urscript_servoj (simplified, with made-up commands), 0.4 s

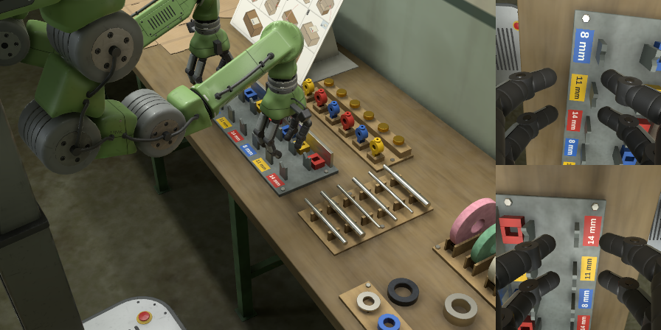R joints -5 -34 92 47 131 133 -44, 452 -165 110, 0 0 -100, -100 0 0, 35, tips 18 -26 147, 18 25 147, -18 25 147, -18 -25 147. L joints -10 -23 70 66 119 150 -52, 452 135 110, 0 0 -100, 100 0 0, 36, tips 18 26 147, 18 -26 147, -18 -26 147, -18 26 147. Torso joints 781. Base. Camera -187 -1071 1001, 39 65 -65, 84 -55 -4
right: servoj([-0.0875, -0.5928, 1.6040, 0.8188, 2.2884, 2.3164, -0.7608])
right: rq_move(184)
right: set_thumb([0.018, -0.026, 0.147])
right: set_index([0.018, 0.025, 0.147])
right: set_middle([-0.018, 0.025, 0.147])
right: set_ring([-0.018, -0.025, 0.147])
left: servoj([-0.1690, -0.4064, 1.2289, 1.1563, 2.0702, 2.6105, -0.9039])
left: rq_move(182)
left: set_thumb([0.018, 0.026, 0.147])
left: set_index([0.018, -0.026, 0.147])
left: set_middle([-0.018, -0.026, 0.147])
left: set_ring([-0.018, 0.026, 0.147])
set_torso([0.781])
set_base([0.000, 0.000, 0.0000])

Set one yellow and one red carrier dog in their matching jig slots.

right: servoj([-0.0847, -0.6116, 1.6126, 0.8324, 2.2885, 2.3173, -0.7638])
right: rq_move(183)
right: set_index([0.018, 0.026, 0.147])
right: set_middle([-0.018, 0.026, 0.147])
right: set_ring([-0.018, -0.026, 0.147])
left: servoj([-0.1736, -0.4212, 1.2376, 1.1668, 2.0652, 2.6146, -0.9035])
left: rq_move(181)
set_base([0.072, 0.053, -0.0659])
